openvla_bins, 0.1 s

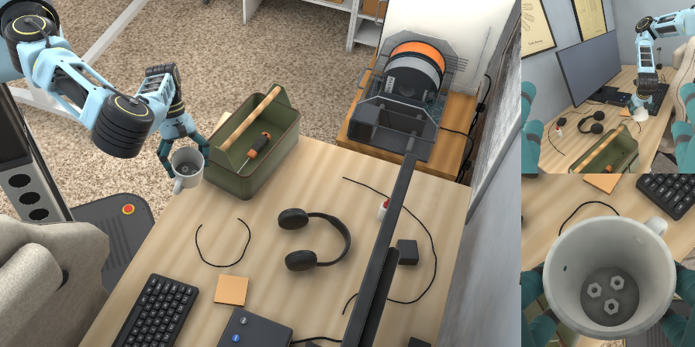R -180 -21 1375, 19 89 42, -92 31 -23, 68, tips 19 -41 130, 19 43 131, -19 42 131, -19 -40 131. L -180 -638 1386, 19 82 -54, -97 25 4, 112, tips 19 66 131, 19 -66 131, -19 -66 131, -19 66 131. Camera 1298, 0 -60 -80

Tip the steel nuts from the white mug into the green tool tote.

128 114 134 141 123 130 121 128 128 128 128 128 128 128 128 128 128 128 128 128 128 128 128 128 128 255 128 128 128 128 128 128 128 128 128 128 128 128
